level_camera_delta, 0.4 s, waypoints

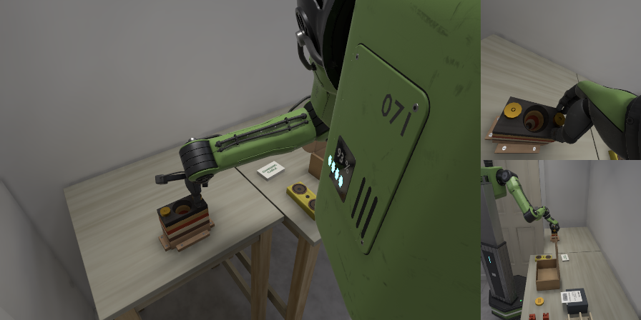R -127 562 556, 0 100 -2, -22 2 98, 36, tips 15 21 124, 24 72 125, 7 73 125, -10 41 64. Base. Camera 686, -1 62 78, 100 2 0

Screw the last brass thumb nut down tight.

R501501497503410503498t500502500i500500500m499498499r499499502 B500500500
